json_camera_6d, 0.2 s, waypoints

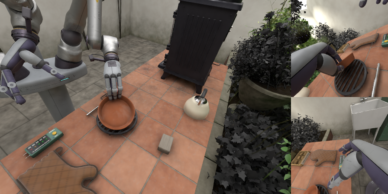R -328 -32 405, 56 78 26, -65 61 -45, 106, tips 16 -12 136, 28 115 137, 6 116 138, -18 116 134. L -143 -6 555, 4 96 26, -28 -24 93, 3, tips 18 -45 136, 24 -67 138, 5 -63 138, -13 -68 134. Camera 478, 10 -74 -66
{"right": {"position": [-0.328, -0.032, 0.405], "rotation": [0.511, -0.080, -0.856, -0.651, 0.614, -0.446], "gripper": 0.106, "thumb": [0.016, -0.012, 0.136], "index": [0.028, 0.115, 0.137], "middle": [0.006, 0.116, 0.138], "ring": [-0.018, 0.116, 0.134]}, "left": {"position": [-0.143, -0.006, 0.555], "rotation": [-0.958, 0.114, -0.262, -0.282, -0.242, 0.928], "gripper": 0.003, "thumb": [0.018, -0.045, 0.136], "index": [0.024, -0.067, 0.138], "middle": [0.005, -0.063, 0.138], "ring": [-0.013, -0.068, 0.134]}}

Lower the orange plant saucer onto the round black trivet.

{"right": {"position": [-0.328, -0.032, 0.405], "rotation": [0.511, -0.080, -0.856, -0.651, 0.614, -0.446], "gripper": 0.106, "thumb": [0.016, -0.012, 0.136], "index": [0.028, 0.115, 0.137], "middle": [0.006, 0.116, 0.138], "ring": [-0.018, 0.116, 0.134]}, "left": {"position": [-0.150, 0.008, 0.589], "rotation": [-0.958, 0.112, -0.264, -0.284, -0.242, 0.928], "gripper": 0.000, "thumb": [0.015, -0.068, 0.126], "index": [0.023, -0.048, 0.131], "middle": [0.005, -0.055, 0.134], "ring": [-0.013, -0.063, 0.132]}}
